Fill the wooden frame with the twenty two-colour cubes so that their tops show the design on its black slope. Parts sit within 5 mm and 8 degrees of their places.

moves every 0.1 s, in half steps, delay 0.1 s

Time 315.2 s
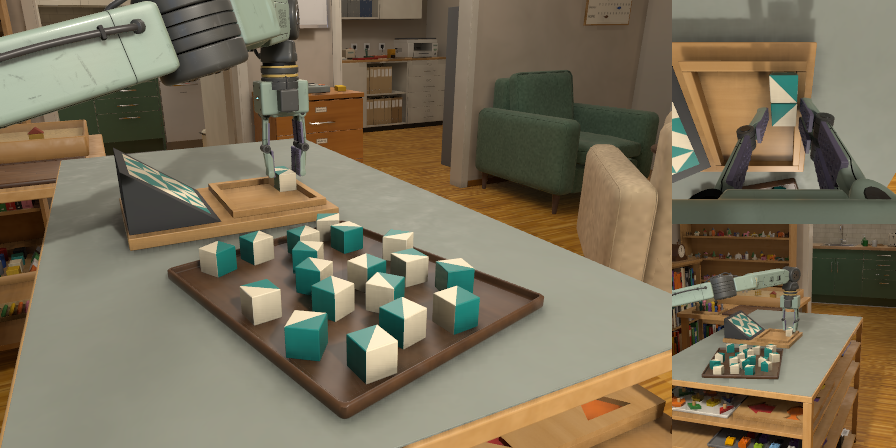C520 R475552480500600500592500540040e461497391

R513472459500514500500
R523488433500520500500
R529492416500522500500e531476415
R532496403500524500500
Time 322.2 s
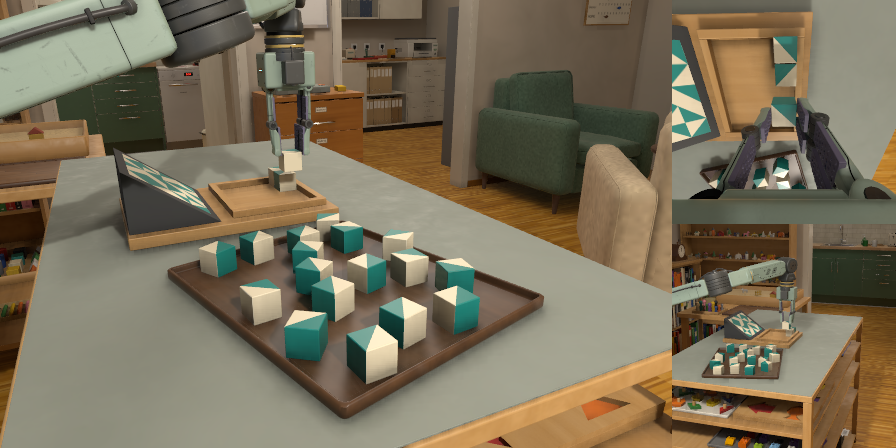C520 R478543471500600500591500541031e464494383

R499510503
R500510500
R500506500
R500502500
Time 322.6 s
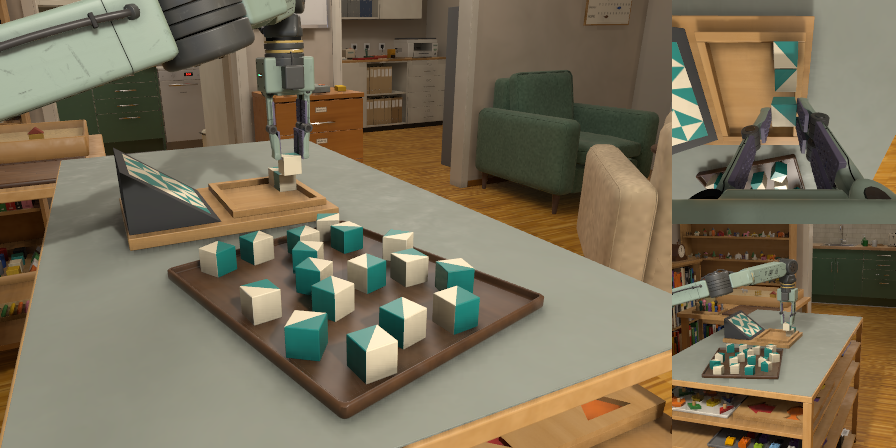C520 R478545472500600500591500540031e465495383

hold
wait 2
R500512500
R500522500
R498528505
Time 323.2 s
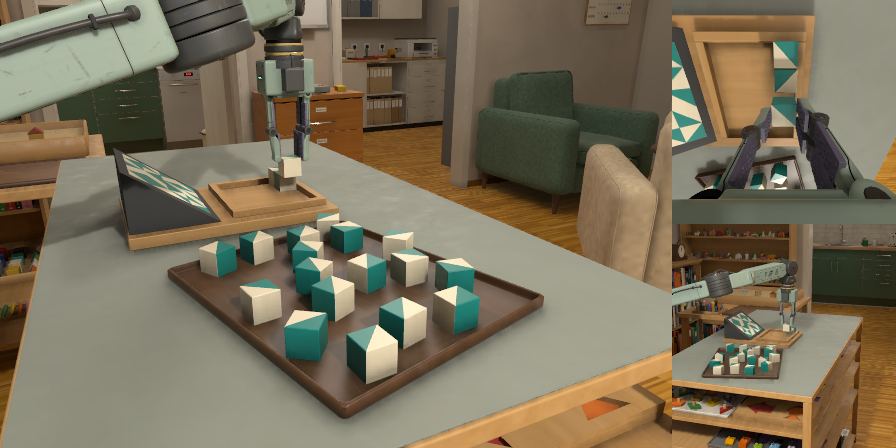C520 R478547472500600500591500540031e465496383

R498524510
R497520508
R502516504
R503512501
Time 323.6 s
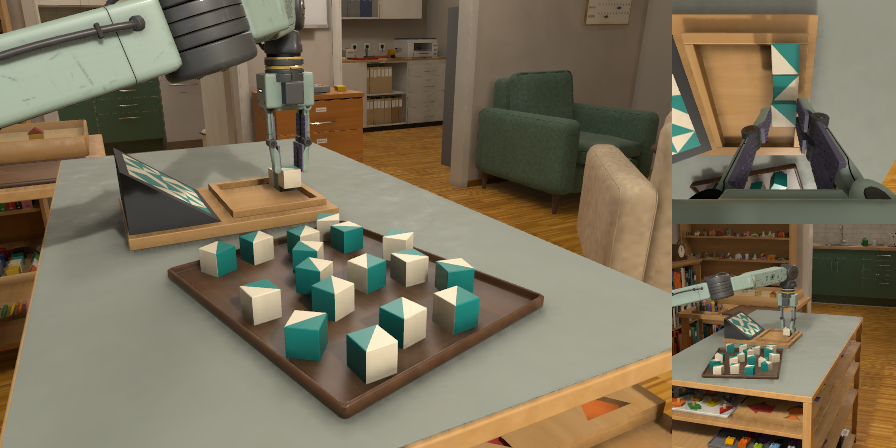C520 R477551473500600500591500540031e465498384

R503508501
R502510499
R500514500500500500510
R500512500500500500508
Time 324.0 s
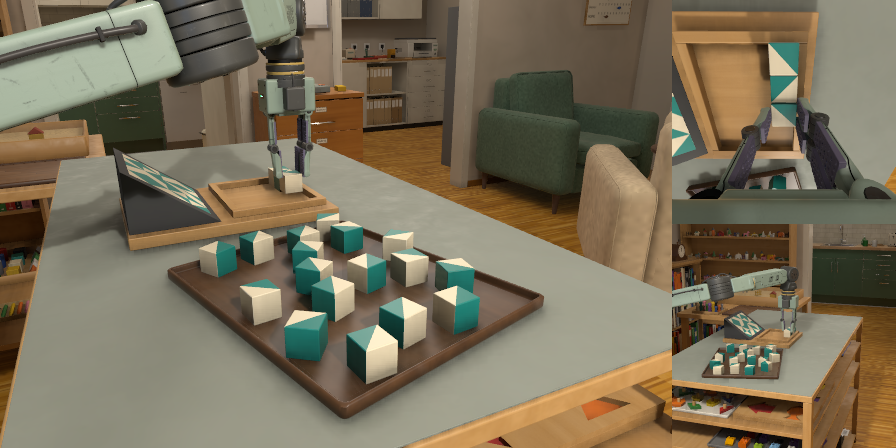C520 R478553473500600500591500540033e466499384

hold
hold
hold
hold
R500478500
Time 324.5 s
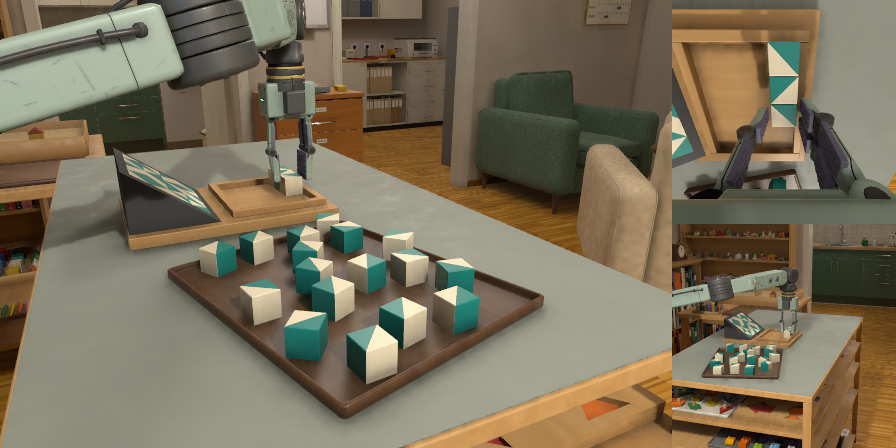C520 R478554473500600500591500540039e466499384

R501456497
R505456482500498500500
R515472463500494500500
R526488441500492500500
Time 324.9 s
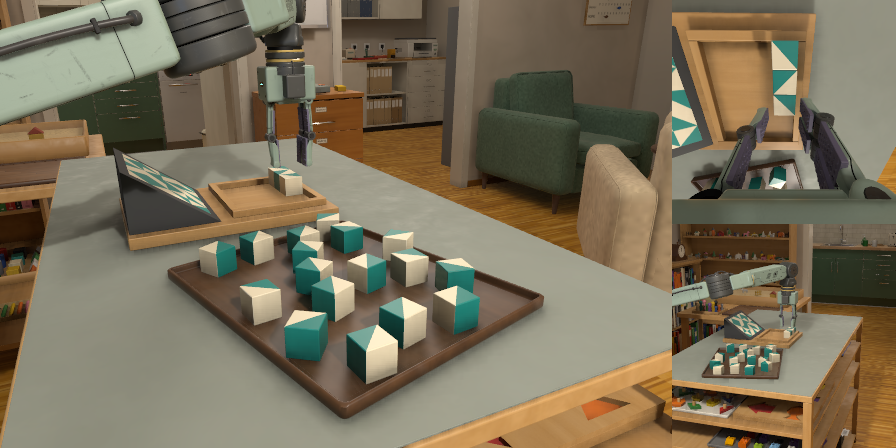C520 R479547470500600500591500542039e466496380

R531492426500492500500
R535496415500492500500
R537498410500492500500
R537500405498492501500
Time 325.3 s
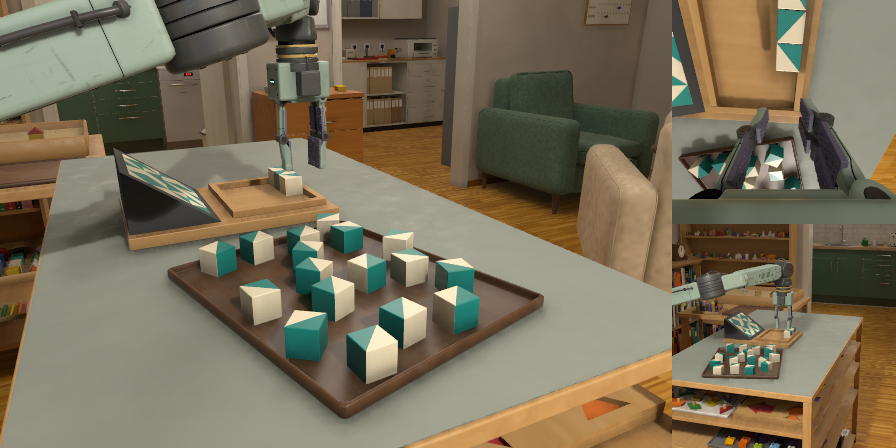C520 R486546453501600501588499547039e471494363

R538500407498492501500
R539502404498492501500
R537506405498492501500
R533518411498492501500
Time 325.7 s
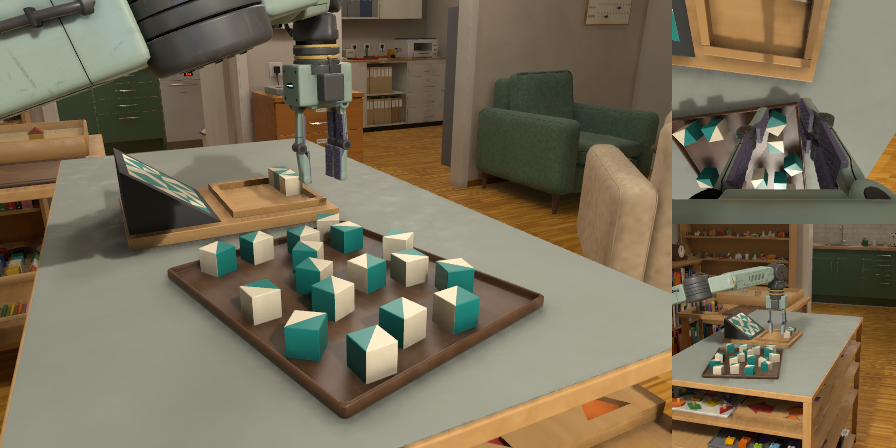C520 R494546433501600500585499552039e473494345

R531526421500492500500
R528528433500494500500
R523524447498494501500
R516516462498496501500
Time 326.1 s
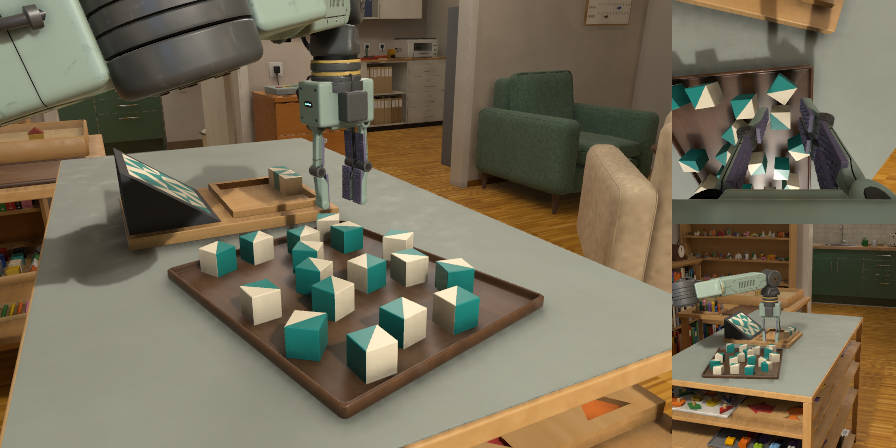C520 R500552418500600500582500557039e473497333

R509510476
R504504489500498500500
hold
hold
